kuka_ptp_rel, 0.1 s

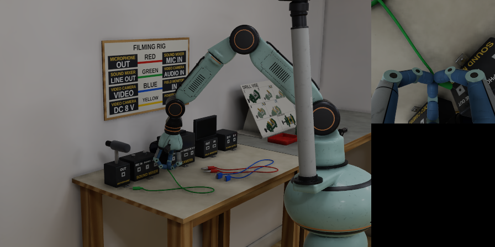R joints -31 34 100 -16 32 38, 466 264 41, 16 0 -99, 98 9 16, 3, tips 0 -8 132, 9 5 133, -10 5 132. Torso joints 287. Base. Camera -743 1527 603, 65 -73 -21, -75 -66 0

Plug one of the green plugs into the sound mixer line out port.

PTP_REL {A1 0.21, A2 0.36, A3 -0.52, A4 0.17, A5 0.12, A6 -0.36}
GRIP(1.5)
